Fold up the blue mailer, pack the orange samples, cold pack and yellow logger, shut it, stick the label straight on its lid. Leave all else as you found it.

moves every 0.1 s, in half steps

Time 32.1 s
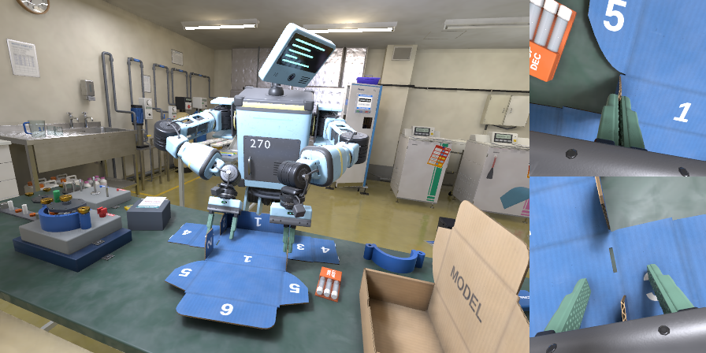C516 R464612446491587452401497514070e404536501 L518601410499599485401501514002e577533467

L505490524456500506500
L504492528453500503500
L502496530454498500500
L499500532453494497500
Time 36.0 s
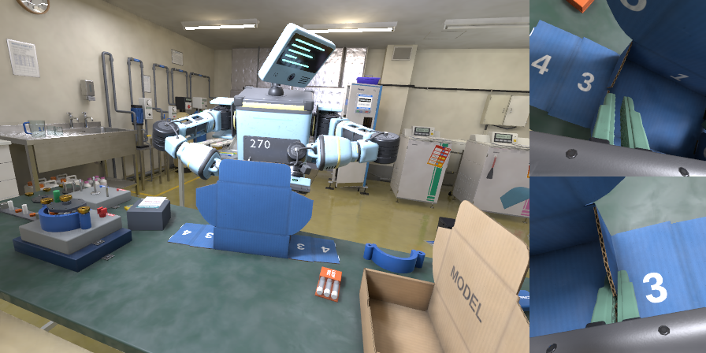C516 R464611446492585448401500515003e402537502 L524590446488588455401486499009e608531474

R500508500499502498500 L593494476543524519500
R500508500499502496500 L596498473541526520495
R500508500498500494500 L598500472541526520500
R498510501498500492500 L599504474538524518500
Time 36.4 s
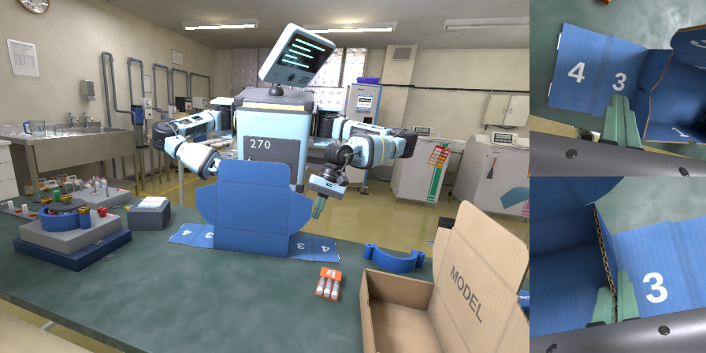C516 R464611446494585448401502515003e402537502 L545589440470595487405471510000e627528487

R498510501498500492500 L595522477530518517500
R498510501498500494500 L591546483521512515500
R500510500498500494500 L585564486512506511500
R500510500498500494500 L572566490504502507500e517516522
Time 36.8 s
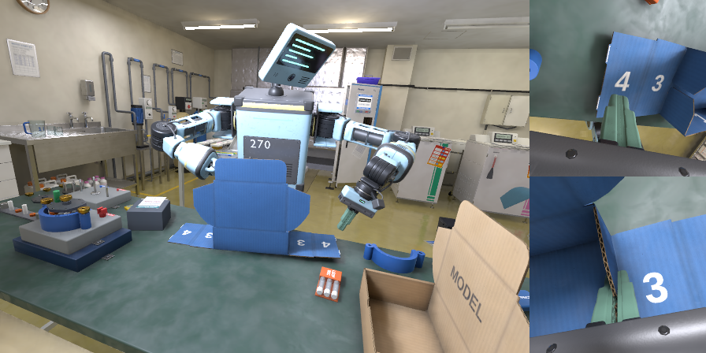C516 R464611446497585447401506515003e400538504 L565597436460591506410459513000e633532493

L542544494
R500510500499500496500 L514514498
L500502500
hold
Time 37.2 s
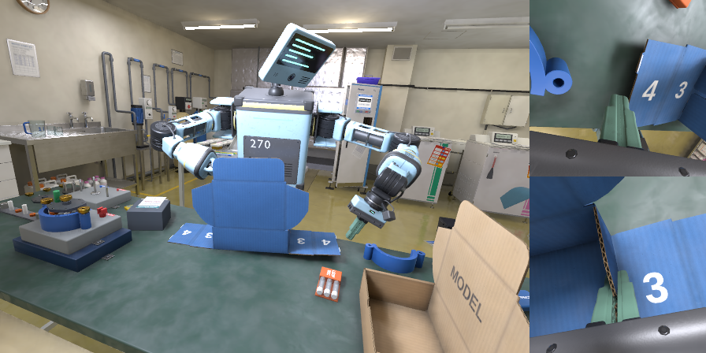C516 R464611446499585447401508515003e399538504 L570602435458591506410458513000e634533495

hold
hold
L498500499
hold
L499500498
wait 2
L498504499
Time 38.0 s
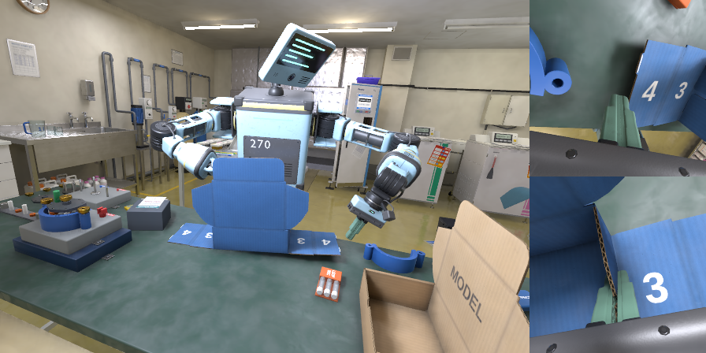C516 R464611446499585447401508515003e399538504 L570602435459591506410458513000e634533494

L492526500
L488550501
L488556501
L487544499
